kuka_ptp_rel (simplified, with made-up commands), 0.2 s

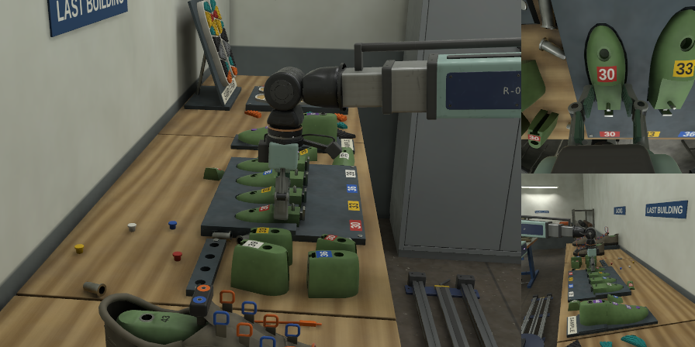R joints 11 85 52 52 1 -84 -11, 605 -99 43, 1 2 -100, 1 -100 -2, 45. Torso joints 682. Camera 547 1041 517, 8 -94 -34, -100 -9 2

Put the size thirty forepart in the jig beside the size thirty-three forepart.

PTP_REL {A1 -0.01, A2 -0.15, A3 0.3, A4 0.3, A5 -0.01, A6 0.09, A7 0.01}
GRIP(61.3)
